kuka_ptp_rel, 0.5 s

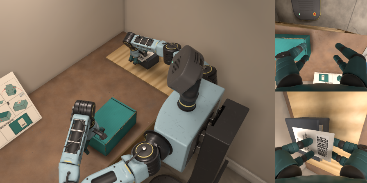R joints 73 34 -82 31 58 -81 -78, 582 -507 76, -8 -43 -90, 16 88 -44, 33, tips 19 -25 110, 19 24 110, -19 25 110, -19 -25 110. L joints 80 69 -65 134 98 -103 -25, 347 227 255, 0 0 -100, 0 100 0, 70, tips 19 43 129, 19 -43 129, -19 -43 129, -19 43 129. Torso joints 704. Base. Camera -171 674 1311, 37 -56 -74, -83 -56 2

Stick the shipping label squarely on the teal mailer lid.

R: PTP_REL {A1 0.38, A2 0.51, A3 0.12, A4 1.82, A5 -0.20, A6 -1.14, A7 0.89}
R: GRIP(21.7)
R: SET_thumb({thumb_x 0.0, thumb_y 4.8, thumb_z -1.8})
R: SET_index({index_x 0.0, index_y -6.5, index_z -2.7})
R: SET_middle({middle_x 0.0, middle_y -6.0, middle_z -2.7})
R: SET_ring({ring_x 0.0, ring_y 7.2, ring_z -2.7})
L: GRIP(70.3)
